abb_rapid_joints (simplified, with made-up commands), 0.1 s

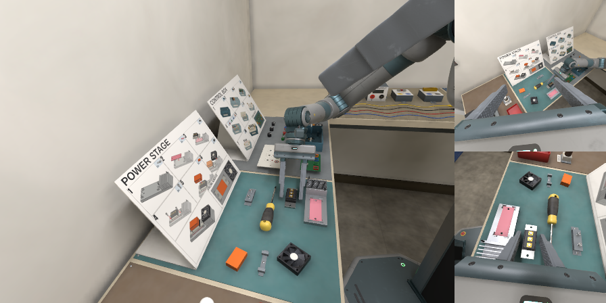R joints 23 36 -41 115 -123 72 -24, 517 -95 19, 18 56 -81, 95 -31 0, 50. L joints 71 58 -27 125 -80 86 20, 532 228 503, 43 -61 -67, -75 -66 11, 128. Torso joints 836. Camera 679 486 556, 5 -86 -51, -99 1 -10
T_ROB_R: MoveAbsJ [22.8,35.9,-40.9,114.6,-122.6,71.7,-23.7], v10, fine, tool0;
T_ROB_R: g_MoveTo 49.8;
T_ROB_L: MoveAbsJ [70.5,57.9,-26.6,125.1,-80.1,86.4,19.8], v10, fine, tool0;
T_ROB_L: g_MoveTo 128.0;
Set_torso [836.2];

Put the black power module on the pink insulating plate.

T_ROB_R: MoveAbsJ [22.8,35.9,-40.9,114.6,-122.6,71.7,-23.6], v10, fine, tool0;
T_ROB_R: g_MoveTo 24.8;
